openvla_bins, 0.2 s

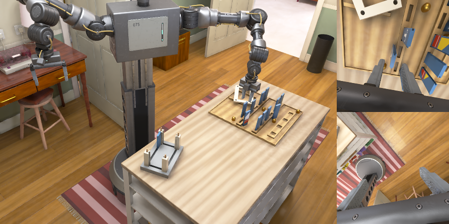R -505 -138 1302, -3 79 61, -94 19 -30, 110. L 463 -81 1776, -3 79 61, 74 43 -52, 35. Base. Camera 1141, 3 -79 -61

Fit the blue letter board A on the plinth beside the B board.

128 128 128 128 128 128 255 127 139 135 128 128 128 82 128 128 128
